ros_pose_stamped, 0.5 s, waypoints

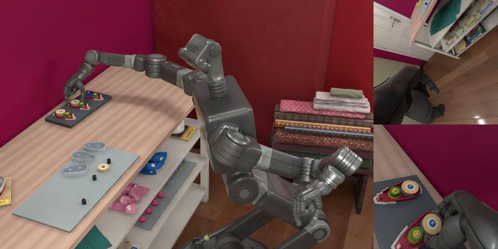R 602 -586 864, 1 21 -98, 100 -4 0, 28, tips 15 17 124, 15 76 125, 6 44 66, -10 41 59, -22 41 54. L -121 463 921, 10 40 -91, -97 26 0, 12, tips 15 -27 124, 16 -65 126, 7 -44 74, -10 -40 66, -21 -39 59. Base. Camera 401 1533 1941, -13 -85 -51, -99 16 -1
right_pose: {position: {x: 0.6017, y: -0.5858, z: 0.8638}, orientation: {x: -0.718, y: -0.688, z: -0.075, w: 0.072}}
right_gripper: {position: 0.0279}
right_thumb: {thumb_x: 0.0153, thumb_y: 0.0173, thumb_z: 0.1244}
right_index: {index_x: 0.0151, index_y: 0.0760, index_z: 0.1252}
right_middle: {middle_x: 0.0064, middle_y: 0.0443, middle_z: 0.0664}
right_ring: {ring_x: -0.0103, ring_y: 0.0415, ring_z: 0.0594}
right_little: {little_x: -0.0216, little_y: 0.0412, little_z: 0.0536}
left_pose: {position: {x: -0.1209, y: 0.4631, z: 0.9214}, orientation: {x: -0.596, y: 0.775, z: 0.128, w: 0.166}}
left_gripper: {position: 0.0119}
left_thumb: {thumb_x: 0.0147, thumb_y: -0.0275, thumb_z: 0.1242}
left_index: {index_x: 0.0157, index_y: -0.0651, index_z: 0.1259}
left_middle: {middle_x: 0.0067, middle_y: -0.0437, middle_z: 0.0738}
left_ring: {ring_x: -0.0097, ring_y: -0.0401, ring_z: 0.0658}
left_little: {little_x: -0.0214, little_y: -0.0389, little_z: 0.0593}
base: {forward: 0.0000, left: 0.0000, turn_left: 0.000}

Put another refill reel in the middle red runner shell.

right_pose: {position: {x: 0.6017, y: -0.5832, z: 0.8813}, orientation: {x: -0.718, y: -0.688, z: -0.075, w: 0.072}}
right_gripper: {position: 0.0338}
right_thumb: {thumb_x: 0.0154, thumb_y: 0.0126, thumb_z: 0.1244}
right_index: {index_x: 0.0151, index_y: 0.0788, index_z: 0.1252}
right_middle: {middle_x: 0.0063, middle_y: 0.0443, middle_z: 0.0684}
right_ring: {ring_x: -0.0103, ring_y: 0.0415, ring_z: 0.0614}
right_little: {little_x: -0.0216, little_y: 0.0412, little_z: 0.0546}
left_pose: {position: {x: -0.1212, y: 0.4631, z: 0.9214}, orientation: {x: -0.596, y: 0.775, z: 0.127, w: 0.166}}
left_thumb: {thumb_x: 0.0148, thumb_y: -0.0275, thumb_z: 0.1241}
left_index: {index_x: 0.0156, index_y: -0.0652, index_z: 0.1259}
left_middle: {middle_x: 0.0066, middle_y: -0.0437, middle_z: 0.0732}
left_ring: {ring_x: -0.0097, ring_y: -0.0401, ring_z: 0.0659}
left_little: {little_x: -0.0208, little_y: -0.0390, little_z: 0.0587}
